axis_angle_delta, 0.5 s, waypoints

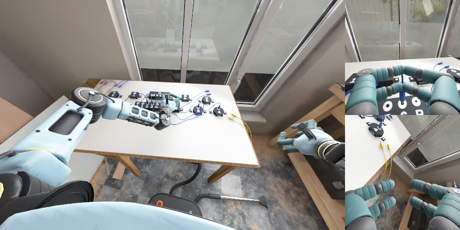R 460 -393 183, 78 0 -62, 49 -62 61, 26, tips 19 -21 109, 19 21 109, -19 21 109, -19 -21 109. L 662 131 115, 100 -2 -5, -2 -100 0, 0, tips 19 8 106, 19 -1 108, -19 -6 108, -19 6 108. Base. Head 12 50. Camera 128 14 588, 62 13 -77, 21 -98 0

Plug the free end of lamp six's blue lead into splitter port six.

right position: 0.0 0.0 0.0; thumb: 0.0 0.0 0.0; index: 0.0 0.0 0.0; middle: 0.0 0.0 0.0; ring: 0.0 -0.1 0.0
left position: 0.6 -0.1 -1.5; rotation: -0.58 0.82 0.00 0.1; gripper: 0.1; thumb: 0.0 -1.0 -0.8; index: 0.0 1.7 -1.8; middle: 0.0 1.7 -1.7; ring: 0.0 -1.7 -1.7
